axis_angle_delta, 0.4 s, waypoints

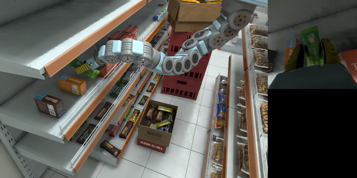R 470 683 862, 72 37 -59, 46 -89 1, 58. Base. Camera -321 1034 1411, 58 -52 -63, -64 -77 4

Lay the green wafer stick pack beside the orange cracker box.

position: 3.3 1.6 -5.6; rotation: -0.39 0.92 0.05 8.5; gripper: 4.9
base: 0.0 0.0 0.0
